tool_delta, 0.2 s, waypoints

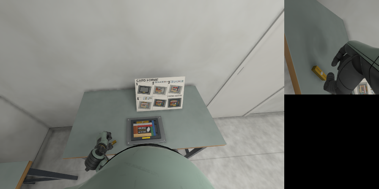R -227 818 249, 35 91 23, -56 0 83, 11, tips 23 35 128, 23 78 131, 8 53 89, -13 48 80. Base. Head 10 50. Camera 877, 0 77 64, 100 0 0

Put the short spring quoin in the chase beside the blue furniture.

R509498506499500499499t500500500m500500500r500500499 B500500500
